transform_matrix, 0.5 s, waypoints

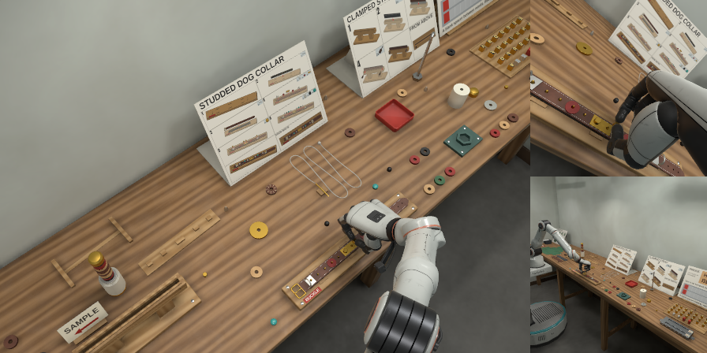R 386 -484 53, 7 -1 -100, 100 -5 7, 0, tips 25 51 155, 26 78 157, 10 64 89, -14 61 80, -31 59 72. Base. Camera 113 120 1361, 39 -36 -85, -68 -73 0
matrix: 0.046 0.996 0.074 0.386 0.999 -0.045 -0.013 -0.484 -0.010 0.074 -0.997 0.053; gripper: 0.000; thumb: 0.025 0.051 0.155; index: 0.026 0.078 0.157; middle: 0.010 0.064 0.089; ring: -0.014 0.061 0.080; little: -0.031 0.059 0.072
base: 0.000 0.000 0.000

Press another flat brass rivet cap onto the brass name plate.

matrix: 0.045 0.996 0.072 0.384 0.999 -0.045 -0.013 -0.479 -0.009 0.072 -0.997 0.040; thumb: 0.025 0.054 0.154; index: 0.026 0.075 0.155; middle: 0.010 0.062 0.094; ring: -0.014 0.060 0.083; little: -0.030 0.058 0.076
